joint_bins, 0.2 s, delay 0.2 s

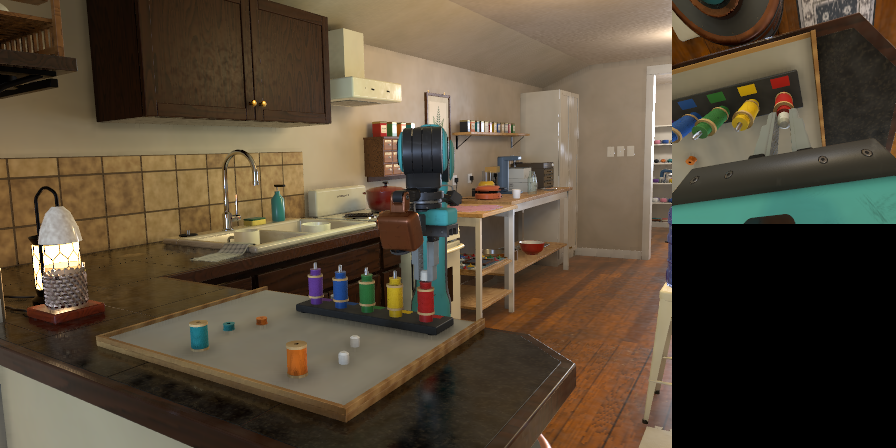R joints -48 -12 104 1 88 25, 361 376 119, 0 0 -100, -39 92 0, 16. Camera 1010 1173 337, -50 -86 -12, -86 51 -4

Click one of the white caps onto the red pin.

128 128 128 128 129 128 69
